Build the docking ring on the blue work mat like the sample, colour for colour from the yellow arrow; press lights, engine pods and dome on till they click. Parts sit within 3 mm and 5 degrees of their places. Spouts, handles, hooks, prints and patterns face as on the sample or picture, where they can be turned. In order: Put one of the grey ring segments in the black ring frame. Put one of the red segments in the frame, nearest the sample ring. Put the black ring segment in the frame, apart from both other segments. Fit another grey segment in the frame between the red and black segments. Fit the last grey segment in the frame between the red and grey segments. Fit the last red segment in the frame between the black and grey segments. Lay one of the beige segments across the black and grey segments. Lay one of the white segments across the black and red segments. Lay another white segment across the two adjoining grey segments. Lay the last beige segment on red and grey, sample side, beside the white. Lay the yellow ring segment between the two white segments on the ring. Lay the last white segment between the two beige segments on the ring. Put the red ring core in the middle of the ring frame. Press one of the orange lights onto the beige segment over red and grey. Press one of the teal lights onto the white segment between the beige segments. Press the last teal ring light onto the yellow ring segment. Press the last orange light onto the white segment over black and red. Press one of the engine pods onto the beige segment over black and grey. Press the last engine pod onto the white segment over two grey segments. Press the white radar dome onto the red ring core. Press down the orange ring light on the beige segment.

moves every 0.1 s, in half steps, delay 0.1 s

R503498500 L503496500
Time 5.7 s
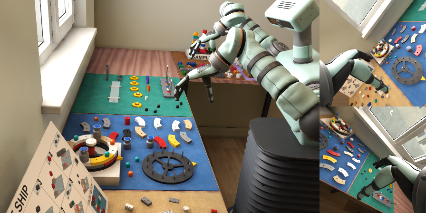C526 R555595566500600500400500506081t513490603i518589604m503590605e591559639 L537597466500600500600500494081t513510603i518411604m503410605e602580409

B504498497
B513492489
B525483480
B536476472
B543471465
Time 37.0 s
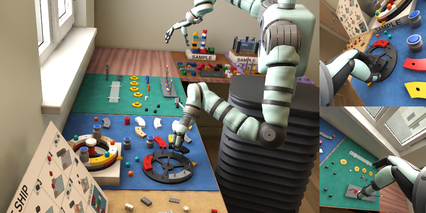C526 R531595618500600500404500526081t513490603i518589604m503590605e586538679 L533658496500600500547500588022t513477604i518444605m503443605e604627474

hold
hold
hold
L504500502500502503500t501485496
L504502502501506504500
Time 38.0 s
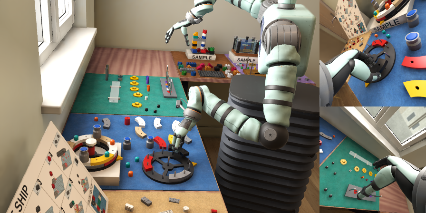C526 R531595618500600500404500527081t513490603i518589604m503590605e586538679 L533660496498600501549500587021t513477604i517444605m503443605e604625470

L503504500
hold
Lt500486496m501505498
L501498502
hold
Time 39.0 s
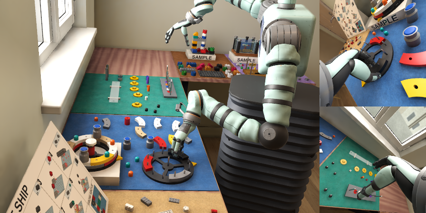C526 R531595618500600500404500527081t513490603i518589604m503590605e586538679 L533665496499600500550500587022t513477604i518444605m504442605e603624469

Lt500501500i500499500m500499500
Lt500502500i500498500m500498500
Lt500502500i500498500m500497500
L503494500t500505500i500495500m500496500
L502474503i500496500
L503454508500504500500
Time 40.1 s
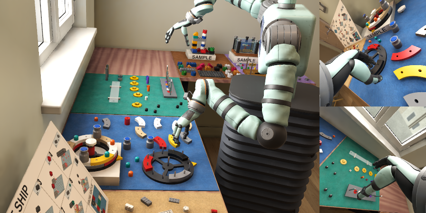C526 R531595618500600500404500527081t513490603i518589604m503590605e586538679 L536655507499600500567501574035t513484604i518437605m504437605e602625470

L515498558500536497500e473492490
L515498558500536497500e469490491
L515498558500536500500e468492496
L517502557502536499500e467494499
L515508551502532499500e467494499
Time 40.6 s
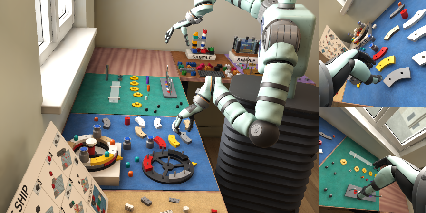C526 R531595618500600500404500527081t513490603i518589604m503590605e586538679 L540656523500600499588501547035t513484604i518437605m504437605e595623468

L509516536500522500500e473492497
L507524520502512499500
L504518509502506499500
L502506503
hold
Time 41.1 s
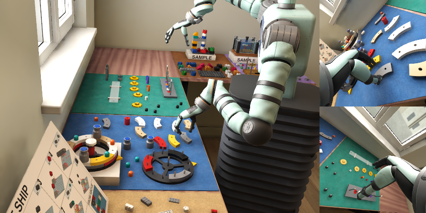C526 R531595618500600500404500527081t513490603i518589604m503590605e586538679 L541661530500600499595500533035t513484604i518437605m504437605e590621468

hold
hold
Le516510508
Le550526525
Le574534540
Le580532549
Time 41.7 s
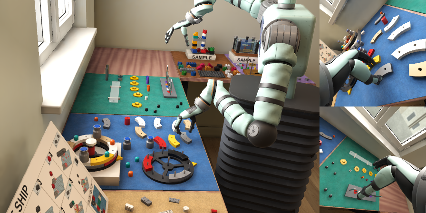C526 R531595618500600500404500526081t513490603i518589604m503590605e586538679 L541661530501600500595499533035t513484604i518437605m504437605e595624470

Le578528557
Le564522555
hold
hold
hold
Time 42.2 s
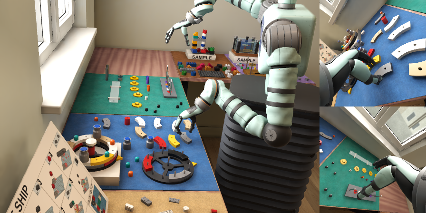C526 R531595618500600500404500527081t513490603i518589604m503590605e586538679 L541661530501600499595500533035t513484604i518437605m504437605e612630482

hold
L502500499
L502510499
L502522499501500502500t500498500i500502500m499502500
L502526499t500496500i500504500m499504500
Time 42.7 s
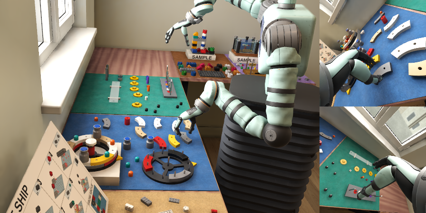C526 R531595618500600500404500527081t513490603i518589604m503590605e586538679 L541663530500600499595500533035t513484604i518437605m504437605e612630482

L502522499i500504500
L502512499t500496500i500504500m500504500
Lt500497500i500504500m500504500
Lt500497500i500504500m500504500
Lt500497500i500504500m500504500
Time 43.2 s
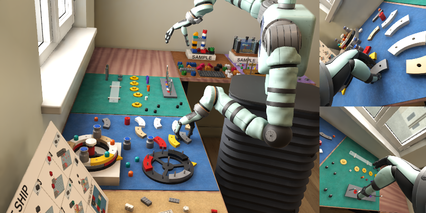C526 R531595618500600500404500527081t513490603i518589604m503590605e586538679 L541667530500600500595500533024t513479604i518443605m503443605e612630480

Lt500501500i500499500m500504500
Lt500498499i500502499m501500500
Lt501491498i500506498m500501499
Lt501484496i500510497m500502498
Lt501484496m500504499
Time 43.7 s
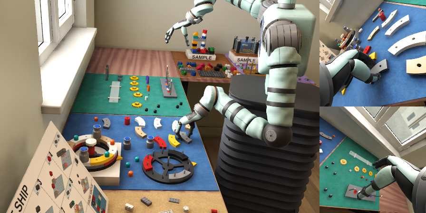C526 R531595618500600500404500527081t513490603i518589604m503590605e586538679 L541667530500600500595500533021t513478604i518445605m503445605e612630480

Li499510497
Lm500505499
hold
hold
L502476499
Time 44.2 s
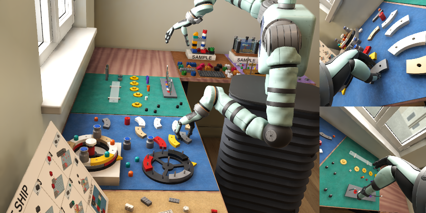C526 R531595618500600500404500527081t513490603i518589604m503590605e586538679 L541667530500600500595500533020t513477604i517445605m503445605e612630480

L500454497500502500500
L494442492500510500500
L487442482500520500500
L482460476500528500500
L479478471500532500500e463466428
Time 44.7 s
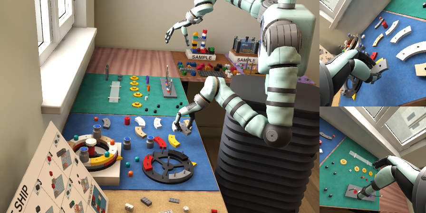C526 R531595618500600500404500526081t513490603i518589604m503590605e586538679 L539655528500600500598500522020t513478604i517445605m503445605e611629479

L478488469500534500500
L477494468500536500500
L478498469501536502500
L478498469501536502500
L478498469500536500500
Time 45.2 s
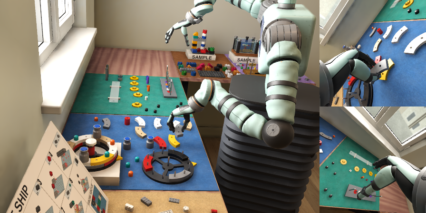C526 R531595618500600500404500526081t513490603i518589604m503590605e586538679 L533654519500600500599500488020t513478604i517445605m503445605e602617459

L478496469500536500500
L478496469500536500500
L478498469500536500500
L478498469500536500500
L479496471500536500500
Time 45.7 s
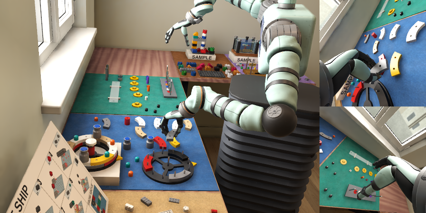C526 R531595618500600500404500527081t513490603i518589604m503590605e586538679 L526654510500600499589500455020t513478604i517445605m503445605e594599444

L479496471500536500500
L479496471502536499500
L479496471502536499500
L478496469500536500500
L478498469498536501500
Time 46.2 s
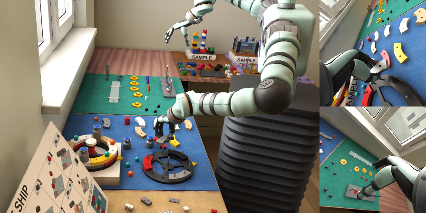C526 R531595618500600500404500527081t513490603i518589604m503590605e586538679 L519654502501600500568500427020t513478604i517445605m503445605e583579438

L478500474498532501500
L487506482500524500500
L496512491502514499500
L499510498501506502500
hold
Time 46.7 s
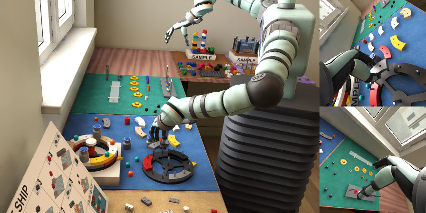C526 R531595618500600500404500526081t513490603i518589604m503590605e586538679 L515656496500600500551500414020t513478604i517445605m503445605e577576440

L503498500500502500500
hold
hold
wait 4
L502496503
hold
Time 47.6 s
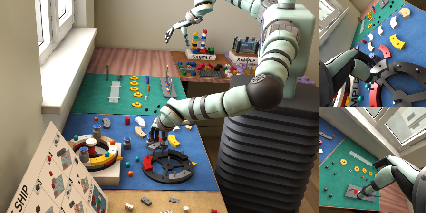C526 R531595618500600500404500527081t513490603i518589604m503590605e586538679 L515657496500600500550500413020t513478604i517445605m503445605e578577440

hold
hold
L504496502500502503500
L506498501501502504500
L504502499
L503504500
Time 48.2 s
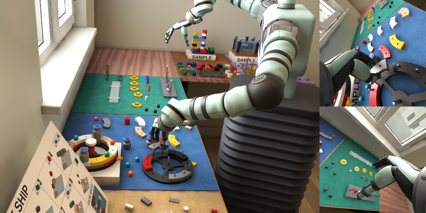C526 R531595618500600500404500527081t513490603i518589604m503590605e586538679 L515657496498600501549501413020t513478604i517445605m503445605e578577440

L501504502500502500500
L501504502
hold
L504498502
hold
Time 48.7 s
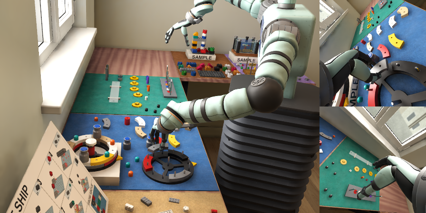C526 R531595618500600500404500527081t513490603i518589604m503590605e586538679 L515659496498600501548502412020t513478604i517445605m503445605e578579440

hold
L503500500
L503504500501498502500
L503506500m501505498
L503504500
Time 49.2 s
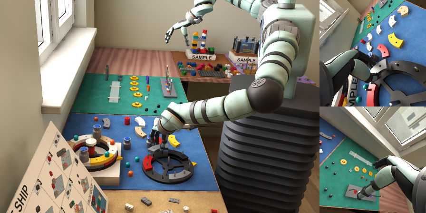C526 R531595618500600500404500527081t513490603i518589604m503590605e586538679 L515660496498600501549502413020t513478604i517445605m503445605e579580440

L503504500
L503504500
L501502502
hold
L503496500
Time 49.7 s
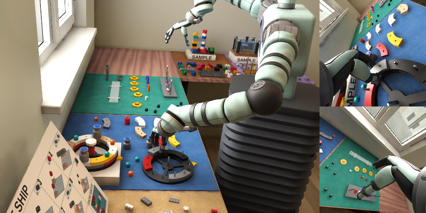C526 R531595618500600500404500527081t513490603i518589604m503590605e586538679 L515662496498600501549502413020t513478604i517445605m504445605e579581441

hold
hold
L501510502
L501520502t501489497i500507498m500504498
L503514500t500496499i500502499m500501499
L503504500t500501500i500499500m500499500
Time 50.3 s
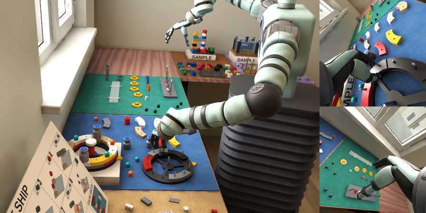C526 R531595618500600500404500526081t513490603i518589604m503590605e586538679 L515665496498600501549502413020t513478604i518445605m504445605e579584441

Lt500501500i500499500m500499500
Lt500502500i500498500m500498500
Lt500502500i500498500m500498500
L501492502t500505500i500495500m500494500
L500472503
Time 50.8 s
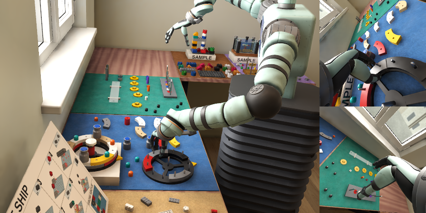C526 R531595618500600500404500527081t513490603i518589604m503590605e586538679 L515665496498600501549502413026t512481604i518442605m504442605e579584442

L497452507500498500500i500496500
L484440519499488498500
L470442534499478498500
L458460545500470500500
L449480552500464500500
